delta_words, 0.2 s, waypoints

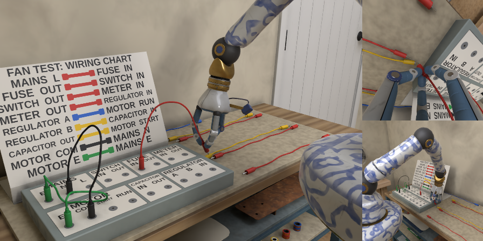R 70 384 900, -19 97 -14, -75 -24 -62, 8, tips 0 -10 145, 13 5 146, -12 4 146. Base. Camera 461, 0 34 94, 100 0 0

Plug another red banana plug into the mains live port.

R left 7 down 4 near 7 tipnear 2 cw 1 tipleft 1 close 8t500500500i495499498m505499497 B500500500
